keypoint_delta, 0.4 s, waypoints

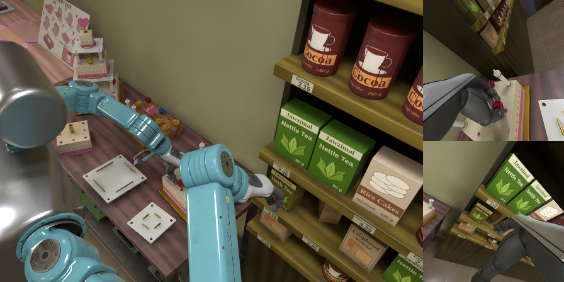R 95 610 440, 0 100 0, 90 0 44, 96, tips 15 -12 123, 21 106 124, 4 106 125. L -67 884 752, 0 100 1, -100 0 9, 16, tips 16 -30 124, 24 -62 125, 6 -62 125. Base. Camera 1007, 2 68 73, 100 -3 0

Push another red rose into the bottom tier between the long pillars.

R500500500 L500524500514500499484500502t502477492i498511496m499512495 B500500500
